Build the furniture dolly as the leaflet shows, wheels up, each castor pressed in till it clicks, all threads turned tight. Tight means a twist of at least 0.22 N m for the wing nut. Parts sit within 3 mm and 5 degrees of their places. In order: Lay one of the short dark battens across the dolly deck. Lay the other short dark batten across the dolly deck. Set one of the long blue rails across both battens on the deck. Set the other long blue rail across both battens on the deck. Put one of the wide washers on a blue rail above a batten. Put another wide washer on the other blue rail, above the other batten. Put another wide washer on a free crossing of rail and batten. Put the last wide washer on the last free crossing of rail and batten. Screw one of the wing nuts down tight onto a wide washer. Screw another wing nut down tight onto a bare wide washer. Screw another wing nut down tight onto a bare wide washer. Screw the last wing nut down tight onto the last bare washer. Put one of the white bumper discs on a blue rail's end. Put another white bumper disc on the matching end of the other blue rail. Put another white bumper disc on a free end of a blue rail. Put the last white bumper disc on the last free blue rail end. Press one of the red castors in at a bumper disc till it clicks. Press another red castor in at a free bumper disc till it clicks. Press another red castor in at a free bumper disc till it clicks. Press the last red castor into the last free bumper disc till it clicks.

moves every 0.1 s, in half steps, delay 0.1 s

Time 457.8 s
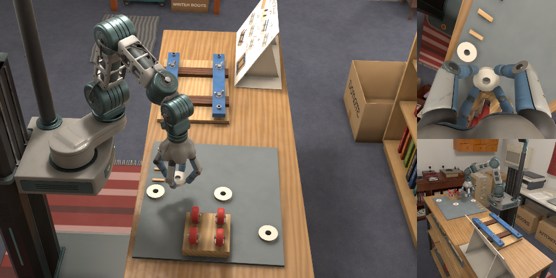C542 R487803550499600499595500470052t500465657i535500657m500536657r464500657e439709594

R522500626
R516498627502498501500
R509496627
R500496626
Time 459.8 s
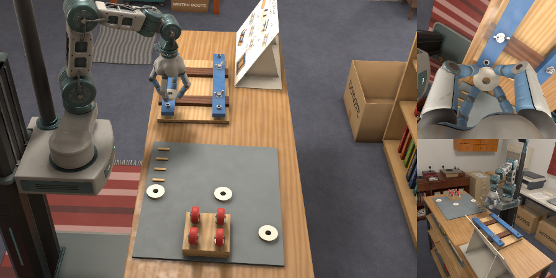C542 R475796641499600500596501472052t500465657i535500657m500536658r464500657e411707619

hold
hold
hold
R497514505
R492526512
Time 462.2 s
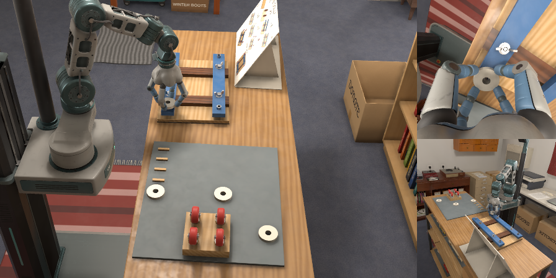C542 R472809645500600499596500472052t500465657i535500657m500536658r464500657e415709622

R499502497i495499499m499494498r507499498
R499502497i495499499m499494498r507499498
R501502498i495499499m499494498r507499498
R503504499i495499498m499494498r506499498
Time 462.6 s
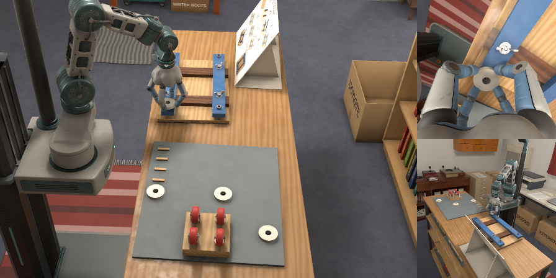C542 R472809645500600499596500472052t500465657i535500658m500536658r464500657e415709622

Ri495499498m499494498r506499498
R501502503i495499498m499494498r506499498
Ri496499498m499494498r507499498
R499502502i496499499m499494498r507499498
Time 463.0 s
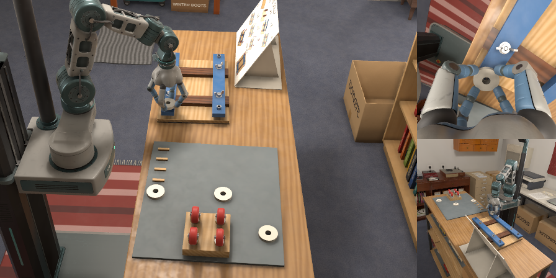C542 R472810645500600499596500472052t500465657i535500657m500536657r464500657e415709622

R498504499i496499499m499494499r507499498
R497504498i496499499m499494499r507499498
Ri495499499m499494499r507499498
R501504498i495499499m499494498r507499498
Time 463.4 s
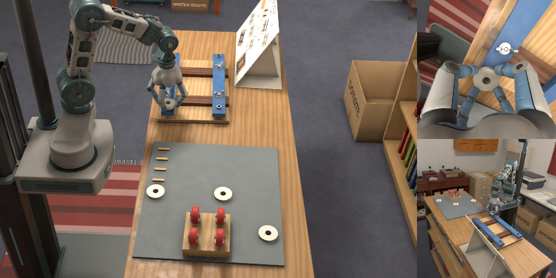C542 R472810645500600499596500472052t500465657i535500657m500536658r464500657e415709622

R503510499i495499499m499494498r507499498
R502512501i495499499m499494498r507499498
R499512502i495499499m499494498r507499498
R499510502i496499499m499494498r507499498
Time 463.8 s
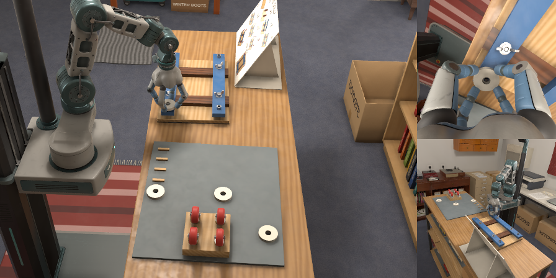C542 R472811645500600499596500472052t500465657i535500658m500536658r464500657e416709622

Ri496499498m498494498r507499498
Ri495499498m498494498r507499498
Ri496499498m498494498r507499498
Rt500504499i496499499m498494499r507499498
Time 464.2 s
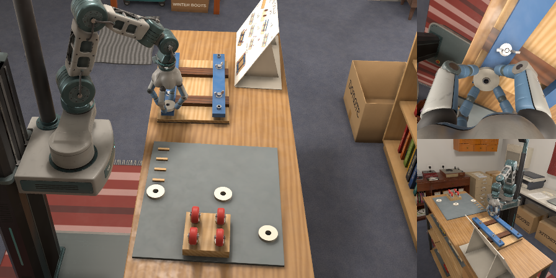C542 R472812645500600499596500472052t500465657i535500657m500536657r464500657e416709622

Ri496499499m498494499r507499498
Ri496499499m498494498r507499498
Ri495499499m498494498r507499498
Ri495499499m498494498r507499498
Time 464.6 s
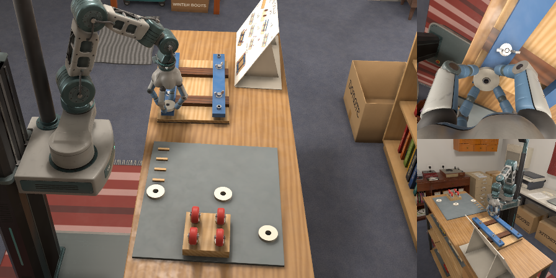C542 R472812645500600499596500472052t500465657i535500657m500536658r464500657e416709622

Ri496499499m498494498r507499498
Ri497499499m499495499r506499498
Rt500501500i499500500m500498500r502500500
Rt500499500i501500500m500501500r499500500
R500500500t500497500i503500500m500503500r497500500
Rt500496500i504500500m500504500r496500500
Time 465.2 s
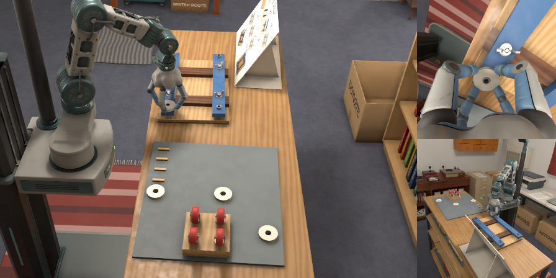C542 R472812645500600499596500472054t500464658i536500658m500537658r463500658e416709622

Rr497500500
Rr499500500
Rt500499500
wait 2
R500488500t500495500i506500500m500505500r495500500
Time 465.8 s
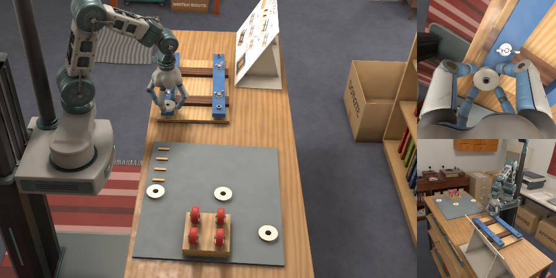C542 R472812645500600499596500472062t500460658i540500658m500540658r460500658e416709622

R503474495
R516468475t500496500
R532472447r498500500
R548486417500502500500
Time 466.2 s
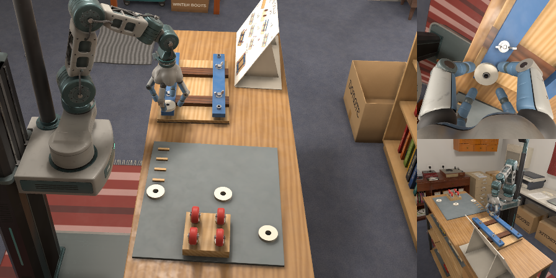C542 R474806642500600499596500472071t500455658i545500658m500545658r455500658e415708620

R560500398
R565506390
R567506388
R565506387e555510473
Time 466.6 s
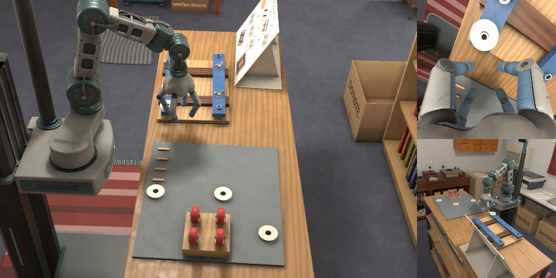C542 R487805620500600500596500472072t500455658i546500658m500545658r455500658e425708614

R565508387
R565508390
R567506388498502499500
R567506388
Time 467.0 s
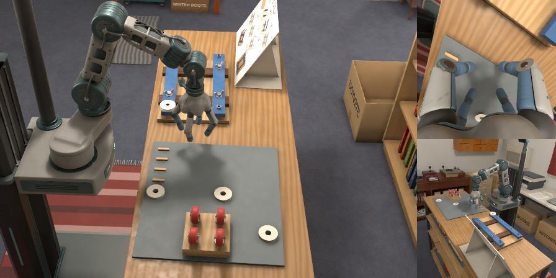C542 R501806596499600500596500471072t500455658i546500658m500545658r455500658e440711606

R565508390
R565508390
R565506390501502498500
R565506390e566530438
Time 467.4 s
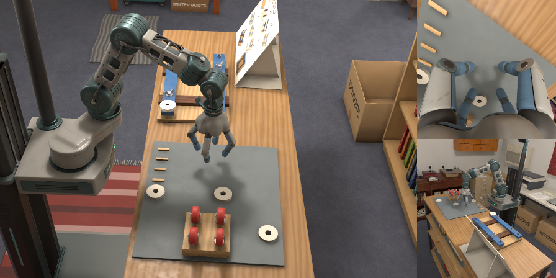C542 R515807573499600499596501471072t500455658i546500658m500545658r455500658e456715594

R565508390
R564508389
R565506387
R565506387
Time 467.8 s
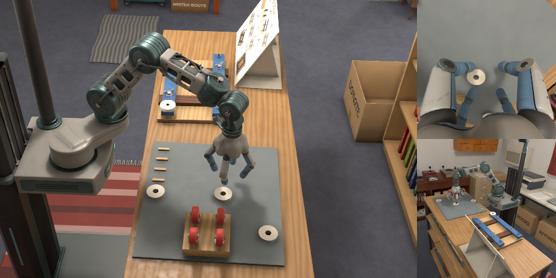C542 R529808549499600500595501470072t500455658i546500658m500545658r455500658e471723578

R564508392
R565508390499502497500
R565508390
R562506395
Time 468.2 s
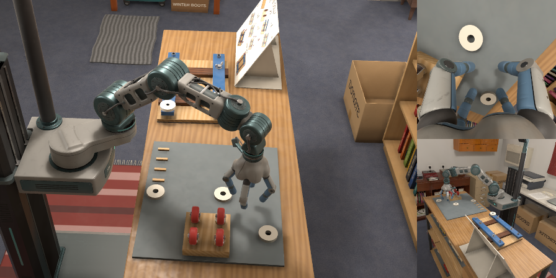C542 R544809525500600500595500469072t500455658i546500658m500545658r455500658e484734559

R555506407
R541506431
R525504457
R512502481
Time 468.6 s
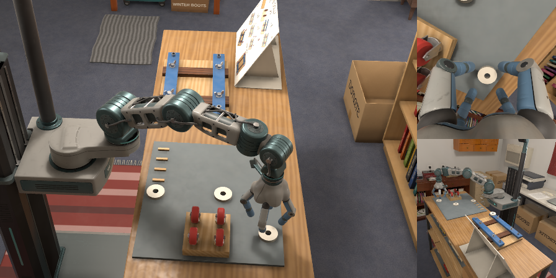C542 R554810507500600500595500469072t500455658i546500658m500545658r455500658e492745544

hold
hold
hold
hold
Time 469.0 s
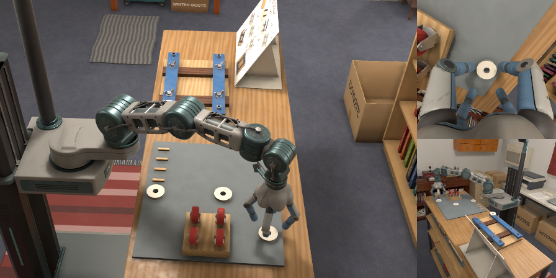C542 R555810506500600500595500469072t500455658i546500658m500545658r455500658e492746543

R500516500
R502532501e506516502
R503548499499500502500
R502556501
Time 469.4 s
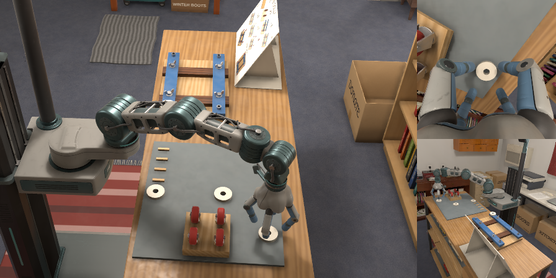C542 R555814506500600500595500469072t500455658i546500658m500545658r455500658e493749543

R499548502
R498532499
R500516500
hold
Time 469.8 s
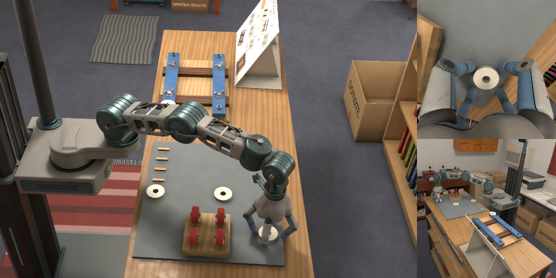C542 R555823506500600499595500469072t500455658i546500658m500545658r455500658e494751544

hold
R500502500
Rt500505500i495500500m500494500r505500500
hold
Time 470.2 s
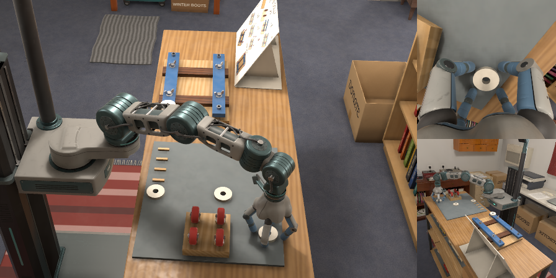C542 R555823506500600499595500469070t500456658i545500658m500545658r456500658e494751544

Rt500505500i495500500m500498499r505500500
Rt500505500i495500500m500500499r505500500
Rt500505500i495500500r505500500
Rt500505500i495500500r505500500
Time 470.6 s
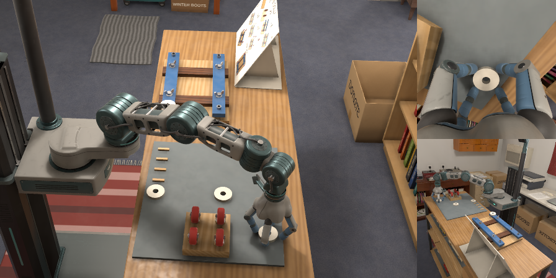C542 R555823506500600499595500469061t500463658i538500657m500543657r462500658e494751544

Rt500505500i495500500r505500500
Rt500505500i495500500r505500500
Rt500501499i498500499m500499499r502500499
Rt500503499i493500498m500494499r506500498
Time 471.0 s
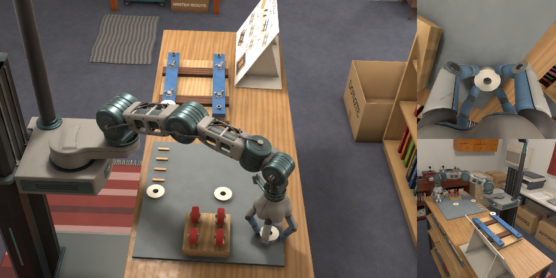C542 R555823506500600499595500469057t500467658i536500658m500543657r465500658e494751544

Rt500503498i492500497m500493498r507500497
Rt500503499i493500498m500495499
Rr506500498
hold
hold
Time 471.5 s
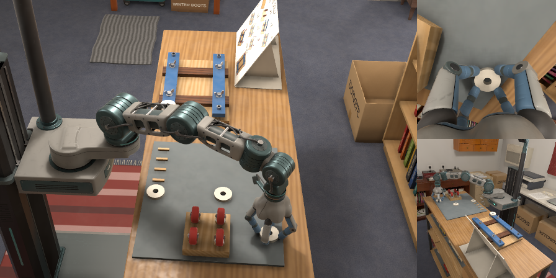C542 R555823506500600499595500469052t500467657i536500657m500538656r466500657e494751544

R500486500
R500468504
R493448526
R484438554500502500500
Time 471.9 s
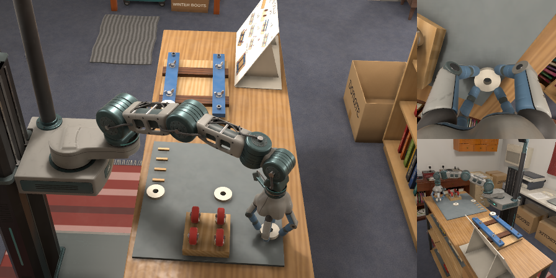C542 R555817508500600499595500469052t500467657i536500657m500538656r466500657e493747546

R478436586
R472442608
R469460623e459442597
R468478629e455452600
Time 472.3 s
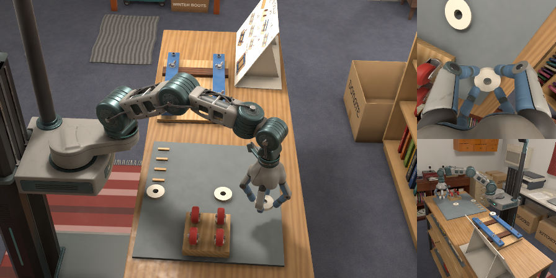C542 R549804529501600499595499469052t500467657i536500657m500538656r466500657e485734563

R467492630501502503500e457458594
R468498629e456462588
R468500629e453468584
R467498630
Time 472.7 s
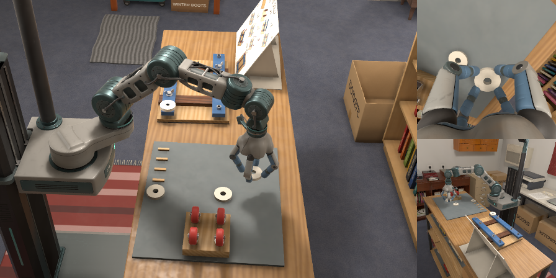C542 R542803557500600499595500468052t500467657i536500657m500538656r466500657e476726583

R467496630500502500500
R467496630
R467494630
R468492629
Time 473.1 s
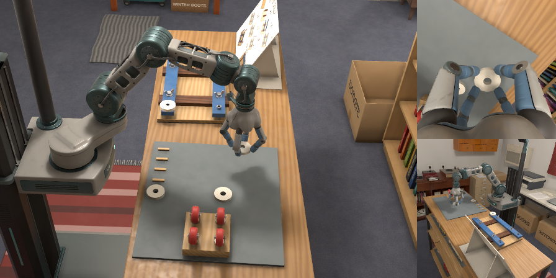C542 R535802586500600499594499467052t500467657i536500657m500538656r466500657e466720598

R468490629
R467490630501502503500e462494559
R468488629e465500558
R469488627
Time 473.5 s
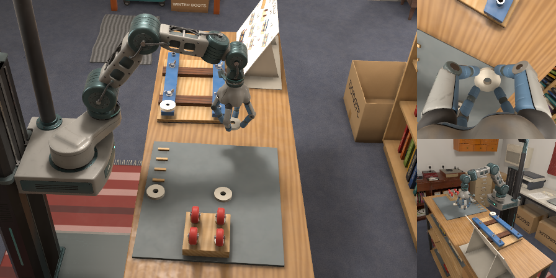C542 R528799613500600499594500466052t500467657i536500657m500538656r466500657e458719611

R467486622
R472488610
R478490583
R487494551
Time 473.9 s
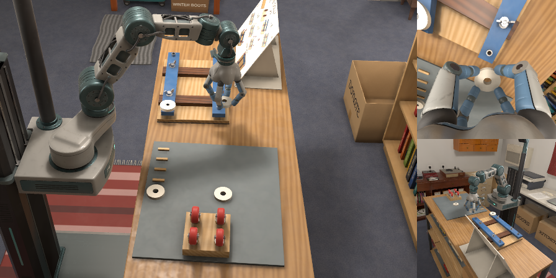C542 R522796636499600499594500466052t500467657i536500657m500538656r466500657e453719621

R495498523501502498500
hold
hold
hold
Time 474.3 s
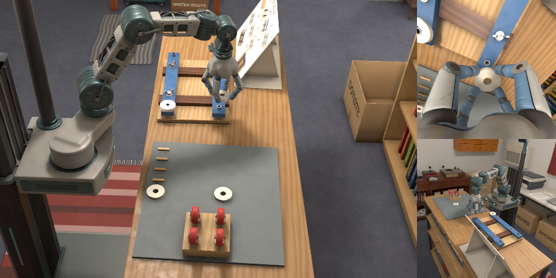C542 R521796640500600499594500465052t500467657i536500657m500538656r466500657e452719622

hold
hold
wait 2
R497514505
R492526512
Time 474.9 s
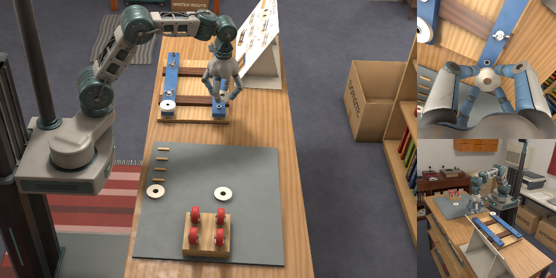C542 R521796639500600499594500465052t500467657i536500657m500538656r466500657e453719622

R489544521502498501500
R488556523
R491552513
R497538505
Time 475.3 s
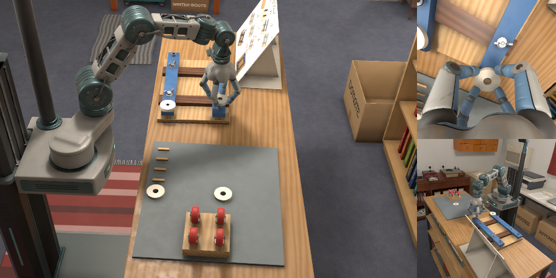C542 R519805644499600500594501466052t500467657i536500657m500538656r466500657e453721624

R499520502500500500500
hold
Rt500502500i493500498m501498500
Rm501498500
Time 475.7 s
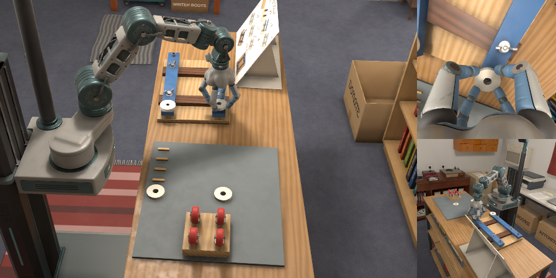C542 R519809644499600500594501466052t500467657i535500657m500538656r466500657e454721624

Rm501498500
R501502498m501498499
R502504497m501498499
Rm501498499
R500502500m501498500
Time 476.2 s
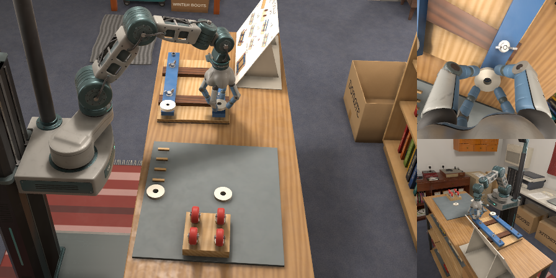C542 R519809644499600500594501466052t500467657i535500657m500538656r466500657e454722624

R499502502498500499500m501498500r505500499
R498502503m501498500
Rm501498499
R498502499i492500497m501498499
